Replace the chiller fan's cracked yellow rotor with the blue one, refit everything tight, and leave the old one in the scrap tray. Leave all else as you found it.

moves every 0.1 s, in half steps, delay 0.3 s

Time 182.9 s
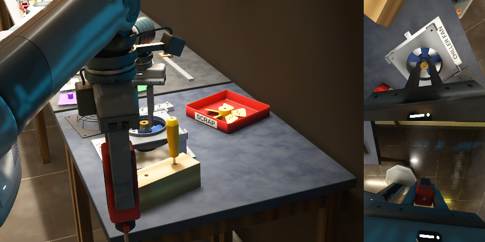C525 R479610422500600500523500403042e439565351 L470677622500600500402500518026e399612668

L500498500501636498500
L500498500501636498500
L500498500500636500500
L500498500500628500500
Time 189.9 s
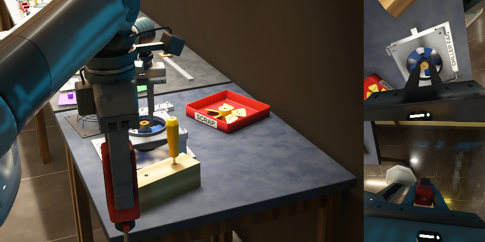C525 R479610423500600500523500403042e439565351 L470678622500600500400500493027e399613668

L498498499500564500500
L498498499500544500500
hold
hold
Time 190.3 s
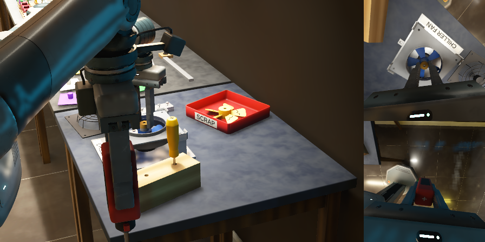C525 R479610423500600500523500403042e439565351 L470678622500600500411500546027e399613668

hold
hold
L500498500500526500500
L500498500500548500500
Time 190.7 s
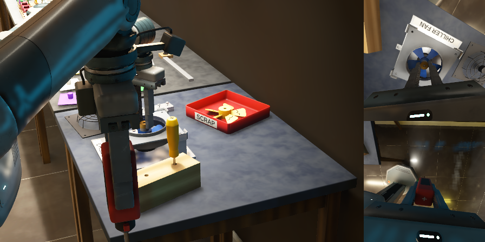C525 R479610423500600500523500403042e439565351 L470678622500600500418500558027e399613668

L500498500500560500500
L498498499499556497500
L498498499499540497500
hold
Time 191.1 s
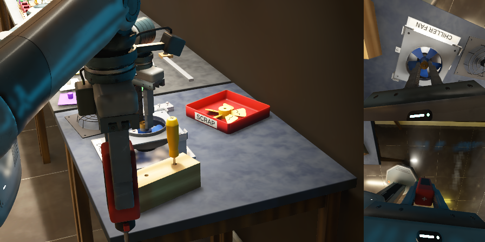C525 R479610423500600500523500403042e439565351 L470678622500600500428500569027e399614668

L498498499500510500500
hold
L498498499
hold
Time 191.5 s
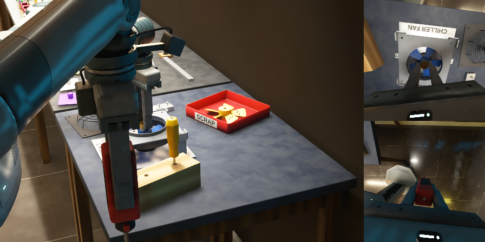C525 R479610422500600500523500403042e439565351 L470678622501600500443500582027e398613668

L498498499500502500515
hold
hold
hold
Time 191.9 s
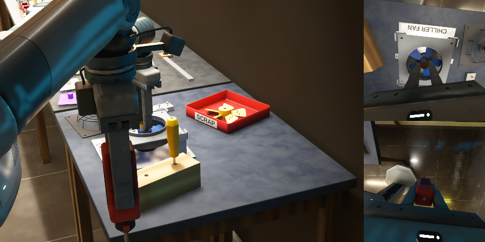C525 R479610423500600500523500403042e439565351 L470678622500600500443500582030e399613668

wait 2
L497480501
L492460505500498500508
L475450529500486500500
L451456557500472500500e421410495
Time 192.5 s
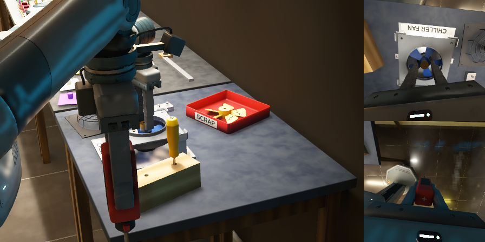C525 R479610423500600500523500403042e439565351 L470678622500600500444500583042e399613668

L433474583500462500500e389386487
L423490593500456500500e379384476
L418506600500454500500
L420516601500454500500
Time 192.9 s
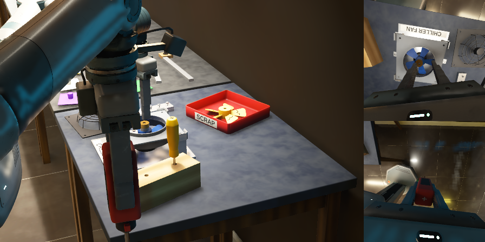C525 R479610423500600500523500403042e439565351 L466671628500600500437500577050e393605668

L420520601500456500500
L420524601500456500500
L418526600503456499500
L420530597503456499500
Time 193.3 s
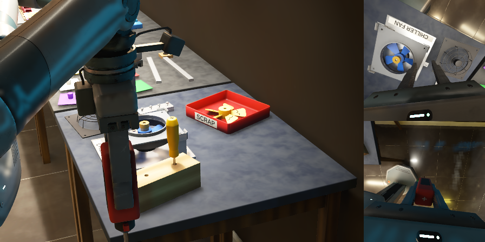C525 R479610422500600500523500403042e439565351 L453672644500600499418500558050e374587663

L427530589502460501500
L436530578500464500500
L451528562500472500500
L464524544502478501500
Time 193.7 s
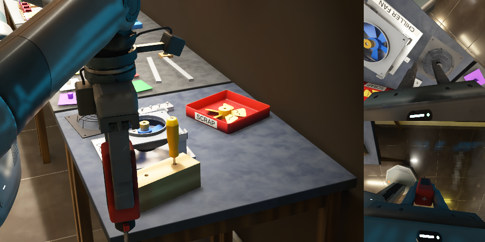C525 R479610423500600500523500403042e439565351 L440677661500600500406501535050e362577657

L478516524
L489506510502494501500
L496500502
hold
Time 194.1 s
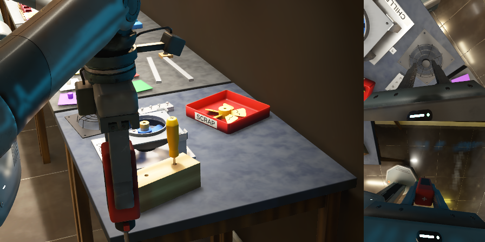C525 R479610423500600500523500403042e439565351 L432682671500600499402500519050e358575654

hold
L498514499
L499528497
L499534497
L498528499
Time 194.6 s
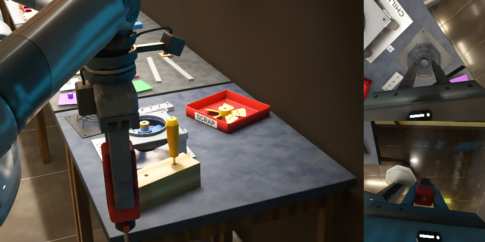C525 R479610423500600500523500403042e439565351 L431682672500600500402500518050e358575654

L498516499
hold
hold
hold
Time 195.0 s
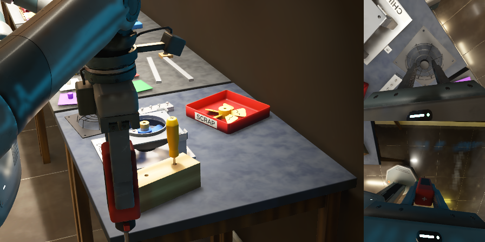C525 R479610423500600500523500403042e439565351 L431688672500600500402500518050e360577656

L498498499500500500460
L498498499500500500460
L498498499500500500460
hold
hold
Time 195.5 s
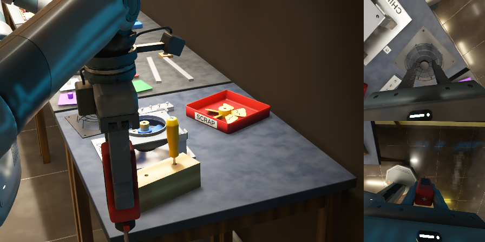C525 R479610423500600500523500403042e439565351 L431688672500600500402500518041e360577656

hold
L498486499
L499468497e487496494
L505436491501502498500
L514408480501504498500
L529392459
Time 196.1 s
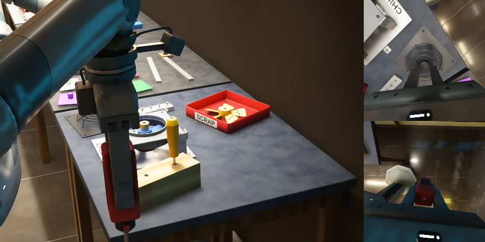C525 R479610423500600500523500403042e439565351 L431687672500600500402500518030e360577656

L545394436500506500500
L560408417499506502500
L571422405497508501500
L578440398498508499500
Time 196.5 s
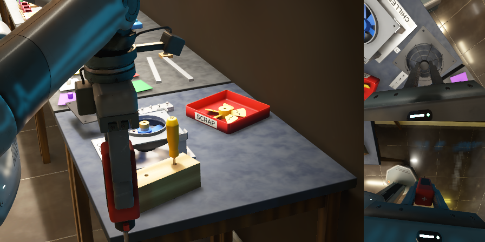C525 R478610423501600500523500403042e439565351 L434673668501600501402500519030e357574653

L582454391498508499500
L584466387498506499500
L583478389498506499500
L572490404
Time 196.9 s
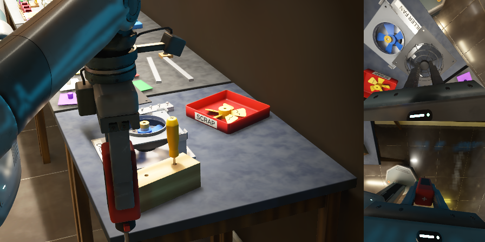C525 R479610423500600500523500403042e439565351 L447660652500600501403500524030e362573655

L561502418498504499500
L551506431498504499500
L544518438
L540534445500504500500
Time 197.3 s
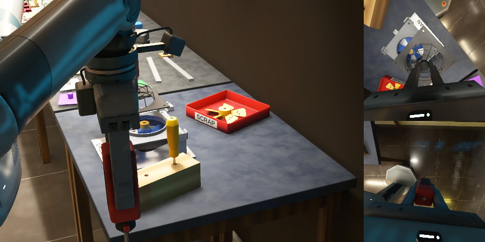C525 R479610423500600500523500403042e439565351 L460657635500600501404500527030e379583663

L531546456500504500500
L518546474
L504536489
L498526496
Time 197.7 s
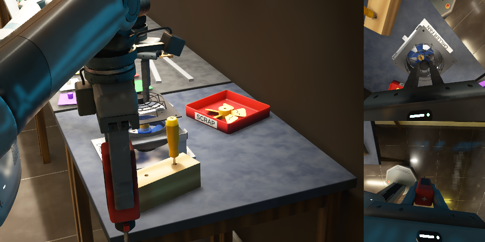C525 R479610422501600500523500403042e439565351 L468661624500600500404500529030e395606668

L497516498
hold
hold
hold
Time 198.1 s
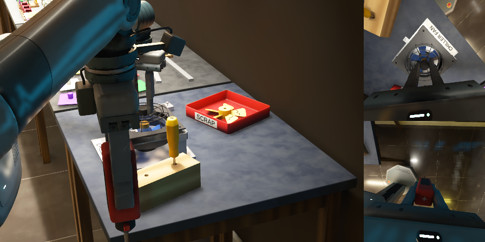C525 R479610423500600500523500403042e439565351 L470667622500600500405500530030e401618668

hold
hold
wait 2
L497500501
hold
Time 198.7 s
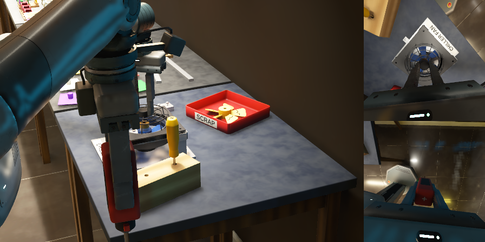C525 R479610423500600500523500403042e439565351 L470668622500600500405500530030e401618668

L497504501
L498508499
L498512499
L498512499
L497508501
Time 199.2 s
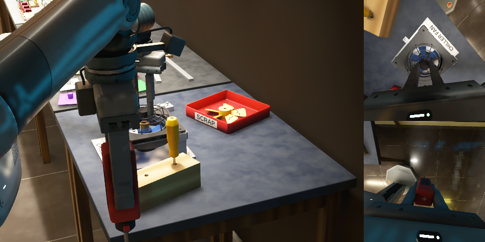C525 R479610423500600500523500403042e439565351 L470668622500600500405500530030e401618668

hold
L497500501
hold
hold
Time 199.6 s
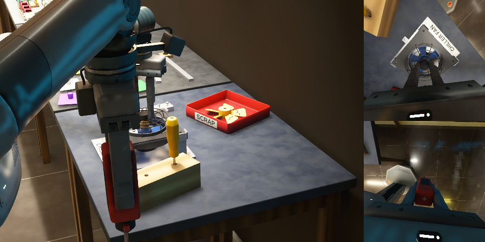C525 R479610423500600500523500403042e439565351 L470671622500600500405500530030e400618668

L497500501500500500520
hold
hold
L498498499
hold
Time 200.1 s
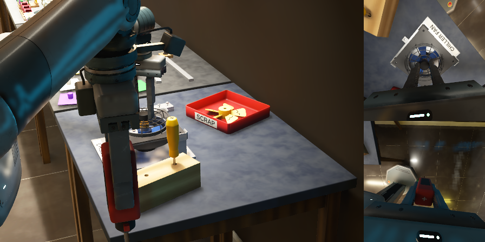C525 R479610422500600500523500403042e439565351 L470671622500600500405500530045e400617668

hold
hold
L497488501
L498478499
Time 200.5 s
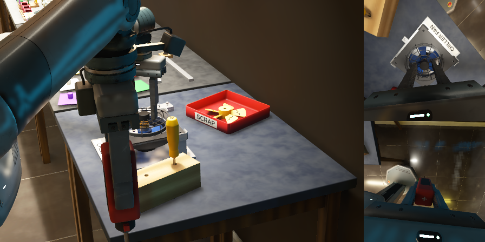C525 R479610422500600500523500403042e439565351 L470671622500600500405500530050e400617668

L511454490
L523440477
L541444464e609576477
L552460457e609538477
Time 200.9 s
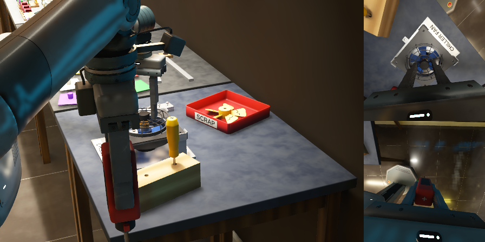C525 R479610423500600500523500403042e439565351 L470669622500600500405500530050e400618668

L557472453e602504478
L567482443e603494476
L582490430e617492465
L595500420e624490458
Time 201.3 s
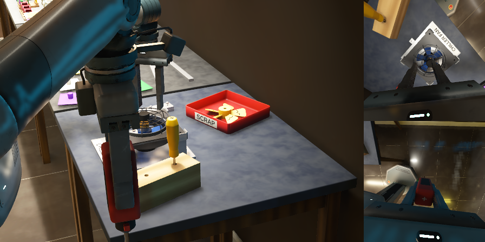C525 R479610423500600500523500403042e439565351 L476661617500600500405500530050e415629665

L604506413e621478454
L604514413e614468450
L603518415e607462448
L603522415e598460447
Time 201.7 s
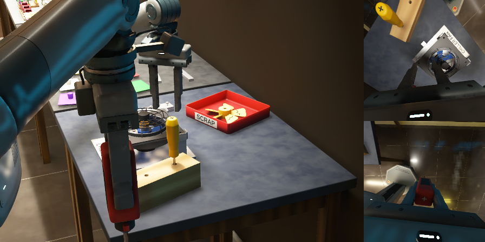C525 R479610422501600500523500403042e439565351 L489659606499600500405499530050e434627659

L602524417e592450444
L602528417e592450437
L601530418e588468432
L591530427
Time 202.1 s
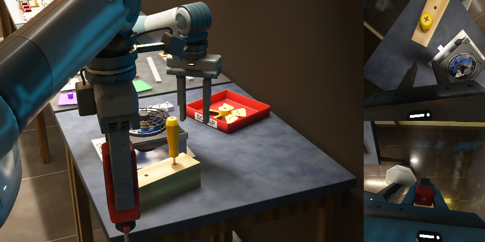C525 R479610422500600500523500403042e439565351 L507662592499600500405499530050e453622651

L574526440
L548518459
hold
L507502492
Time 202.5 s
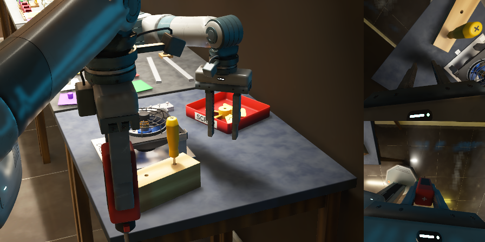C525 R479610422500600500523500403042e439565351 L525667578499600501405499530050e468615639

hold
hold
hold
B500501500
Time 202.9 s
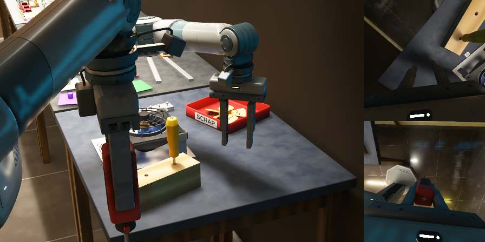C525 R479610422500600500523500403042e438565351 L531669573499600500405499530050e474616634

B498506503
B496516509
B493528515
B490539520
B487548524
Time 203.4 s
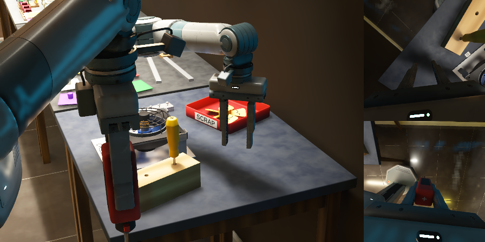C525 R479610423500600500523500403042e439565352 L531669573500600500405500530050e473616635

B485555529
B483560532
B482564534
B481566535
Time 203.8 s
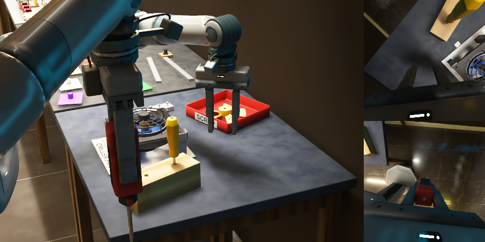C525 R478610443500600500529500404042e442564370 L521670597500600500403500525050e460616655

B481566535
B481564534
B483561532
B485555529
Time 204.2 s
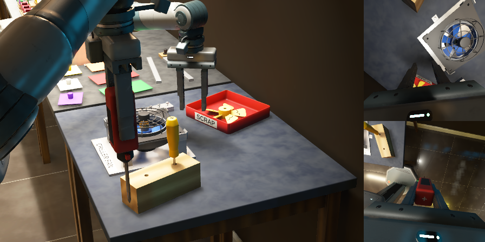C525 R473610478500600500538500407042e444565402 L502669635500600500401500515050e436616687

B487547525
B489538521
B492529516
B496518510
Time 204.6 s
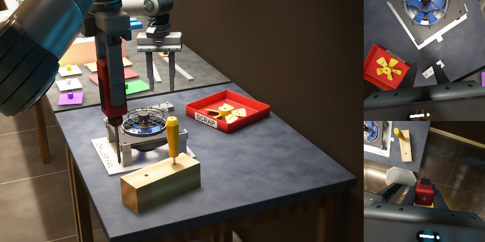C525 R465610513501600500546499411042e444565433 L479670671500600500400500506050e408616716

hold
hold
hold
hold
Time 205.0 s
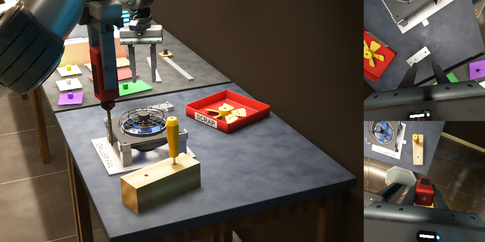C525 R460610530501600500551499414042e443565449 L466670689500600499400500501050e394616730

hold
hold
hold
hold
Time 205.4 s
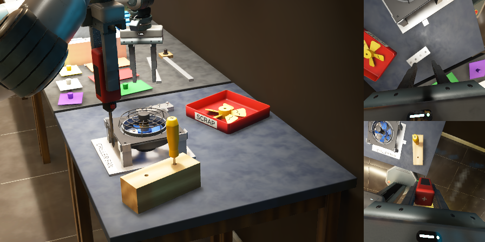C525 R461610528500600500551500414042e443565449 L467669688500600500400500501050e394616730

L498498499500498500473
L503502499500484500500
L508506502500468500500
L512510503500456500500
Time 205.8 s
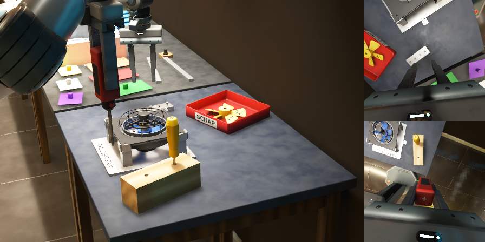C525 R460610529500600500551500414042e443565449 L466670688500600500400500501050e393616730

L515510502500450500500
L515510502501450498500
L515510502501450498500
L514510504501450498500
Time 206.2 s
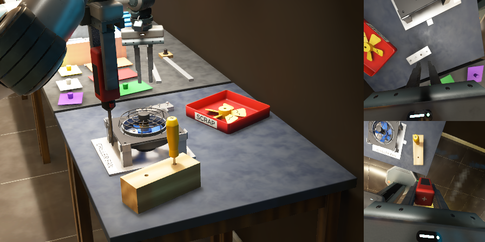C525 R460610529500600500551500414042e443565449 L468671689500600500401500487023e394617730

L515510502500450500500
L513510501500450500500
L513510501500450500500
L513510501500450500500
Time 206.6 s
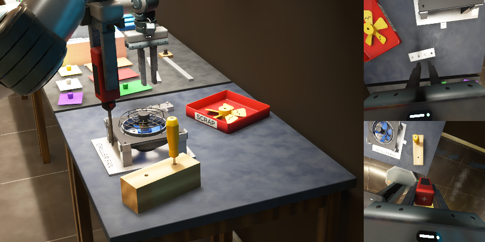C525 R460610529500600500551500414042e443565449 L470673689500600500409500458023e396618728

L515510502500452500500e509502494
L514512504500452500500
L514512504501450498500
L513512501501450498500
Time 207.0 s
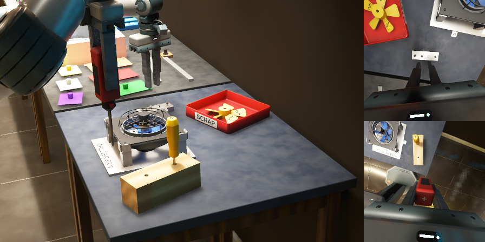C525 R461610529500600500551500414042e443565449 L473675689500600500425500433023e398620727

L513510501501450498500
L513510501498452499500
L514510504498450499500
L512512503500450500500
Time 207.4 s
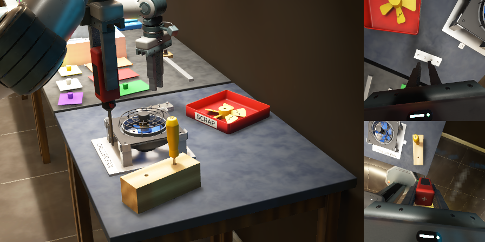C525 R460610529500600500551500414042e443565449 L476677690500600500448500415023e400620726

L512512503500450500500
L512512503500452500500
L512512503500452500500
L512512503501450498500
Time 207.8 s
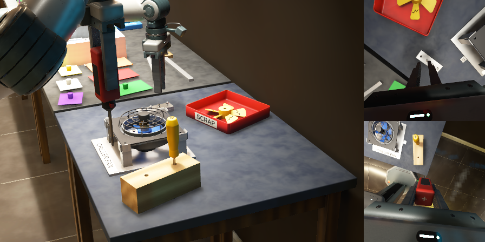C525 R460610529500600500551500414042e443565449 L479679690500600500475500403023e401622725

L512514500501450498500
L511514502500450500500e510506492
L511514502500450500500
L508514502500450500500
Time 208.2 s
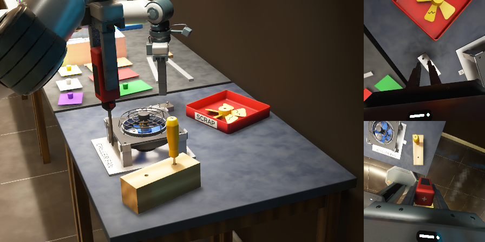C525 R460610529500600500551500414042e443565449 L481681690500600500503500400023e403624723

L506516501500454500500
L503522499500468500500
L500528500
L500528500
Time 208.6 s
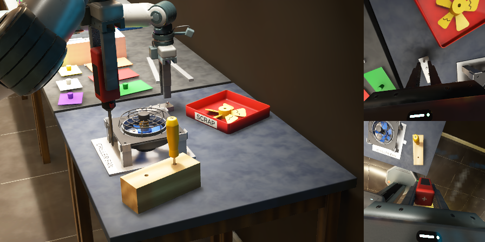C525 R461610529500600500551500414042e443565449 L483684690500600500533500405023e405625722

L499522502
hold
hold
hold
